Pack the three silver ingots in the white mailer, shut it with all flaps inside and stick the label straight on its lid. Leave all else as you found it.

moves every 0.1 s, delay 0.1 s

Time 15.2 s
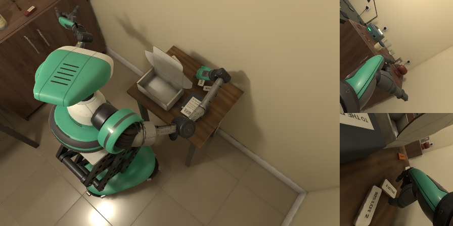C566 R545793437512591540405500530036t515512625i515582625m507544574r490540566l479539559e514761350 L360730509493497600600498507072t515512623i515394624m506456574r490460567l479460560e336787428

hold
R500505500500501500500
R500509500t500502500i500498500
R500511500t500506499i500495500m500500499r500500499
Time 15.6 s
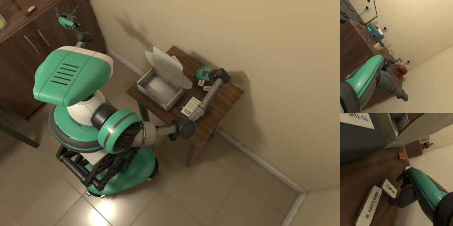C566 R545794437513591540405500531036t515512625i515582625m507544574r490540566l479539559e514761349 L360730509493497600600498507072t515512623i515394624m506456574r490460567l479460560e336787428

R500510500t500503500i500498500m499500500r500501500
R500508500t500504500i500495500r500501500
R500506500t500504500i500495500m500500501r500500501
hold
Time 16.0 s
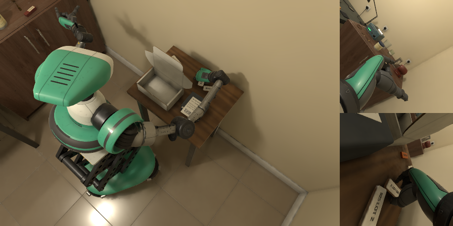C566 R545798437513591540405500531028t515517624i515577625m506544574r490541566l479539559e513762349 L360730509493497600600498507072t515512623i515394624m506456574r490460567l479460560e336787428

Rt500504500i500496500
Rt500504500i500496500
Rt501504500i500495500
Rt501504500i500495500
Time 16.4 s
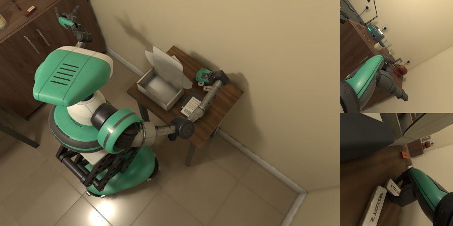C566 R545798437513591540405500531023t514520624i515573625m506544575r490540567l479539560e513762349 L359730509493497600600498507072t515512623i515394624m506456574r490460567l479460560e336787428

Rt501504500i500495500
Rt500505500i500495500
Rt500502500i500494500
Rt501500500i501494500
Rt501505499i501495499r500500499
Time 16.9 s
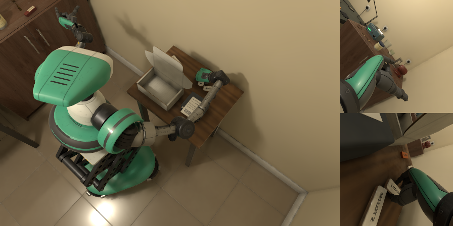C566 R545798437513591540405500531019t514522625i514569626m506544575r490540567l479539560e513762349 L359730509493497600600498507072t515512623i515394624m506456574r490460567l479460560e336787428

Rt502512497i502490497m500500497r500500497l500500498
R500498499t502519495i503484495l501500497
R500493499500500500500t502519495i503483495m500500497r500500497
R500484499t501515497i502485496m500500497r500500497l501501497
R501473499t500513497i501487496m500500497r500500497
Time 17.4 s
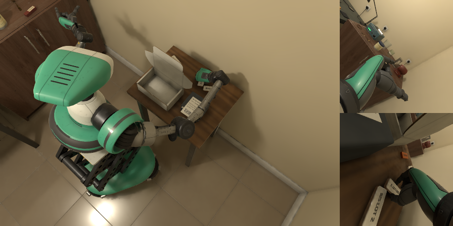C566 R545798437513591540405500531017t515524624i516568625m506544572r490540563l479539557e513763349 L360730509493497600600498507072t515512623i515394624m506456574r490460567l479460560e336788428

R504470497499500496500t500515497i501485496m500500497r500500497l500500498
R511471492495501489500t501517496i502484496m500500497r500500497l500500498
R516475486493501484500t501518495i502483495m500500497l500500498
R517477480494500481500m500500497r500501497l500501498
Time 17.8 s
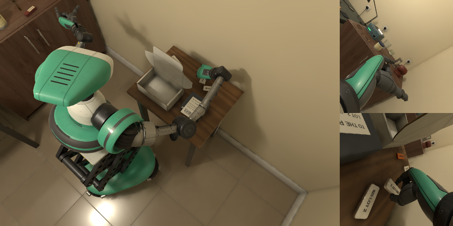C566 R547788435519591538405507531017t515524624i515568625m506544568r490540560l479540554e515759348 L360730509493497600600498507072t515512623i515394624m506456574r490460567l479460560e336787428

R513479471496499481500m500500497l500501498
R509479460498497482500
R504478452500496486500
R498477448502496490500i503482495m500501499r500502499l500501499
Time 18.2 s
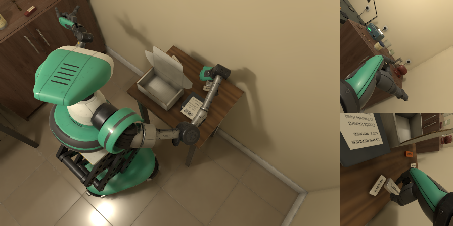C566 R554779424542585533410533529016t515525624i515568625m507544564r490541557l478541551e519757338 L360730509493497600600498507072t515512623i515394624m506456574r490460567l479460560e336787428

R492479447502496495500e500492442
R487483447501496500500
R479488451499496504500
R467493459497497506500
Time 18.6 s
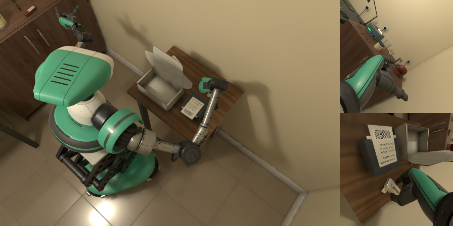C566 R552771403548580537412541525017t515525624i515568626m506545563r490543556l478542551e519754315 L360730509493497600600498507072t515512623i515394624m506456574r490460567l479460560e336788428

R458496468494497508500
R452498477493497509500
R449499488494498510500
R447499499496499510500
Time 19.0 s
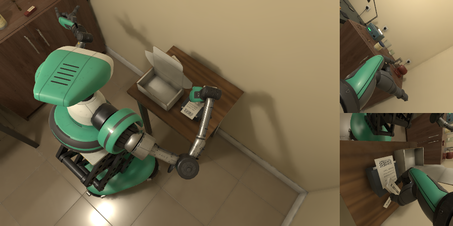C566 R536769389539586534408535518017t515525624i515568626m506545563r490543556l478542551e516749300 L360730509493497600600498507072t515512623i515394624m506456574r490460567l479460560e336788428

R448499511499499511500
R450499523502499512500
R453500531504500512500
R455501534505500511500
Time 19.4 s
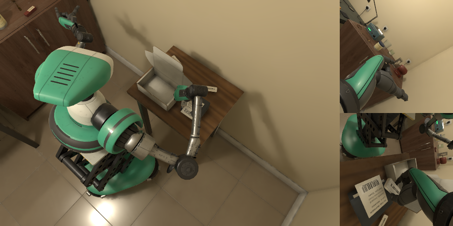C566 R515770392526591532404522516017t515525624i515568626m506545563r490543556l478542551e516753302 L360730509493497600600498507072t515512623i515394624m506456574r490460567l479460560e336788428

R456504535505500510500t500516496
R457505537505499509500
R458506538505499508500
R459507539504499507500
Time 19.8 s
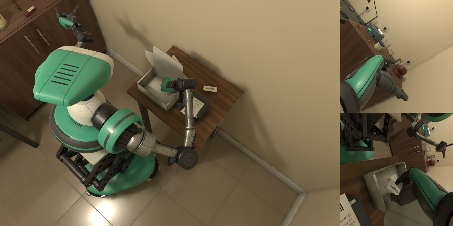C566 R496772407514592538402508517017t515525624i515568626m506545563r490543556l478542551e515762315 L360730509493497600600498507072t515512623i515394624m506456574r490460567l479460560e336788428

R468506531503499506500
R483502516
R496499504
hold
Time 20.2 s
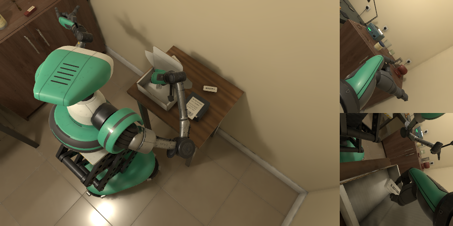C566 R484774419507591541401500515017t515525624i515568626m506545563r490543556l478542551e513768326 L360731509493498600600498507072t515512623i515394624m506456574r490460567l479460560e336788428

R500499500501500500500
R500499500
R500501500
R500512498
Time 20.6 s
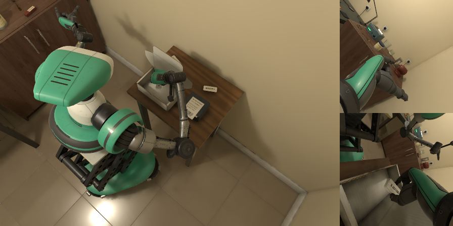C566 R484774419507591542401500516017t515525624i515568626m506545563r490543556l478542551e513768326 L360730509493497600600498507072t515512623i515394624m506456574r490460567l479460560e336788428

R499525497
R499532497
R499532498
R499531499
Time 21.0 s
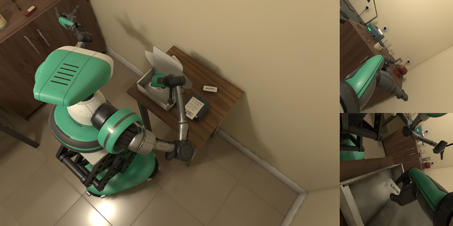C566 R483783418506591542401500515017t515525624i515568626m506545563r490543556l478542551e511771322 L360730509493497600600498507072t515512623i515394624m506456574r490460567l479460560e336788428

R499530499
R500523499
R500516500t500513497i501486496
R500509500t500504499i500495499
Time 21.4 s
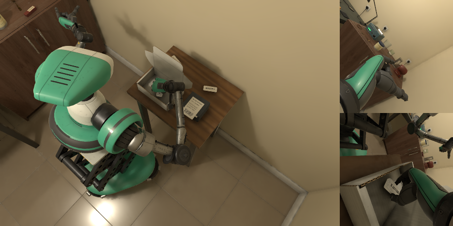C566 R483795418506591542401500516017t515525624i515568626m506545563r490543556l478542551e508773318 L360730509493497600600498507072t515512623i515394624m506456574r490460567l479460560e336788428

R500506500t500499500i500501500
Rt500499500
R500501499t500499500i501502500
Rt500498500i501502500
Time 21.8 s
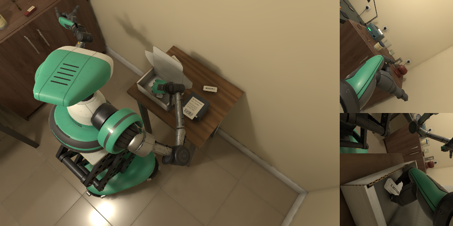C566 R483798418506590542401500516020t515523624i515570626m506545563r490543556l478542551e508774318 L359730509493497600600498507072t515512623i515394624m506456574r490460567l479460560e336788428

Rt500495500i500506500m500500502r500499502l500499501
Rt500491500i500510500m500499506r500497503l501497503
Ri500510500m500500506r500498506l500499504
Rt501495500i501508500m500500506l500499503
Rm500499505r500500503l501499505
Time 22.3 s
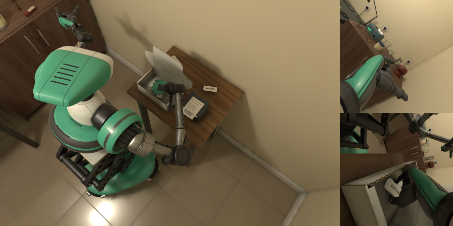C566 R483798418506590542401500516031t514515624i515578625m507544568r490540560l478540553e508774318 L360730509493497600600498507072t515512623i515394624m506456574r490460567l479460560e336788428

Rm500499504r500500502l501499504
R500495500t501503500i500499500r500500504l501500504
R500486500t501509500i500493500r500500502l500500501
R500472500t501515498i501486498m500500497r500501498l500501498
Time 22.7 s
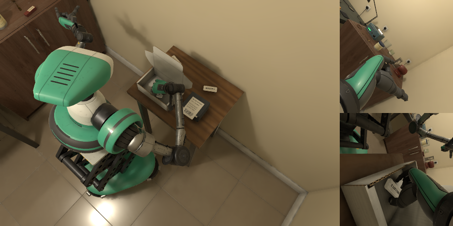C566 R483797418506591542401500516033t515514624i516581625m506543573r490540564l479539559e508774318 L360730509493497600600498507072t515512623i515394624m506456574r490460567l479460560e336788428

R500459500t501516497i501484497r500500497l501500497
R501451499501499501500t500507499i500493499l501500499
R503449497503496503500t499485504i499514504m500500501r500500501l500500501
R505448494505493505500t499468503i499531503m500500502r500500502l500500502
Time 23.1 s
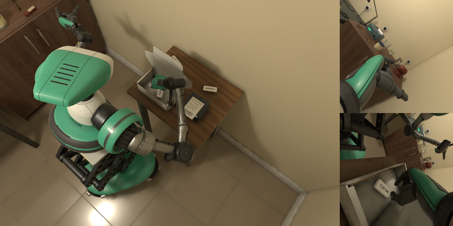C566 R483783418506590542401499515009t516530622i516565623m507543571r491540562l479539557e511770322 L359730509493497600600498507072t515512623i515394624m506456574r490460567l479460560e336788428

R506446492506490508500t500465500i500532500m500500502
R505445494505490509500t500474497i500523497m500500502r500500502l500500502
R503444497504492509500
R500444501503496508500
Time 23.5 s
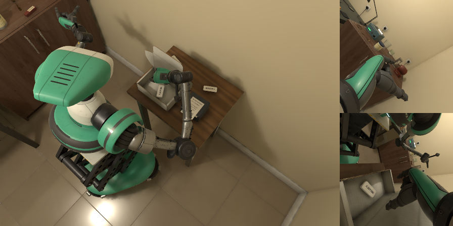C566 R485761415492587549401490503065t515493624i515602625m507543573r491540565l479539559e514766326 L360730509493497600600498507072t515512623i515394624m506456574r490460567l479460560e336788428

R497444503502500508500
R497443505501503507500
R498443507500506505500
R505448512499509504500
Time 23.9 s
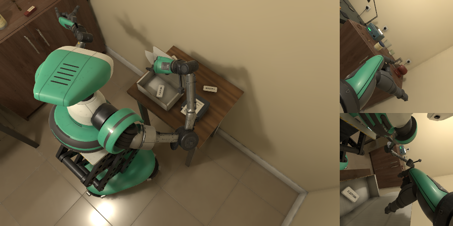C566 R484738416483584551402479501071t515488623i515604624m506543574r491540566l479539560e518759337 L360730509493497600600498507072t515512623i515394624m506456574r490460567l479460560e336788428

R515457520499512503500
R527473526498513502500
R536492530497512500500e503481510
R542511529497511499500
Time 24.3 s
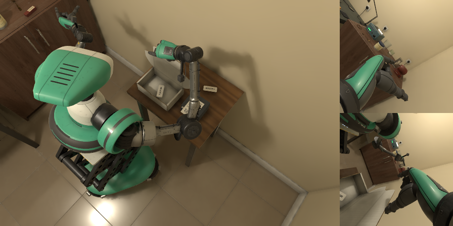C566 R490721424487585552404475516071t515488623i515604624m506543574r491540566l479539560e520748346 L359730509493497600600498507072t515512623i515394624m506456574r490460567l479460560e336788428

R543523526497509499500
R542531521498506498500
R542536517498504497500
R541540512498503496500
